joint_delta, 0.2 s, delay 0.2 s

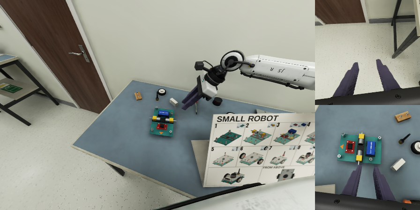R joints 96 64 -97 105 -76 64 -29, 488 -227 990, 18 40 -90, 92 -39 1, 32. L joints 95 99 -99 83 -76 62 -40, 425 623 968, 46 -10 -88, -34 -94 -8, 48. Torso joints 399. Base. Camera 149 -16 1369, 68 -14 -72, -20 -98 0

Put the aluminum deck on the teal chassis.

R563583498420526575453500 L500500501501499501501500 B500500500
